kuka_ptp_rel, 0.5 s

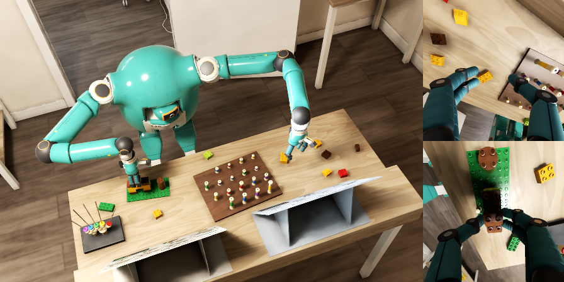R joints 88 71 -59 134 87 -91 92, 377 -179 859, 2 0 -100, 99 -17 2, 25, tips 0 -22 145, 12 20 146, -12 21 146. L joints 78 98 -54 90 -80 87 -47, 483 493 909, 1 0 -100, 48 -88 0, 52, tips 0 35 146, 12 -34 147, -12 -34 147. Torso joints 402. Base. Camera 1414 -35 2362, -60 11 -79, 26 96 -6

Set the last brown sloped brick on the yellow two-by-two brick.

R: PTP_REL {A1 -0.02, A2 -0.12, A3 0.00, A4 -0.05, A5 -0.10, A6 -0.04, A7 0.04}
R: GRIP(10.6)
R: SET_thumb({thumb_x 0.0, thumb_y -3.3, thumb_z 1.8})
R: SET_index({index_x 0.0, index_y 4.7, index_z 3.2})
R: SET_middle({middle_x 0.0, middle_y 3.8, middle_z 2.4})
L: PTP_REL {A1 0.06, A2 -0.01, A3 0.03, A4 -0.07, A5 0.00, A6 0.07, A7 -0.03}
L: GRIP(51.8)
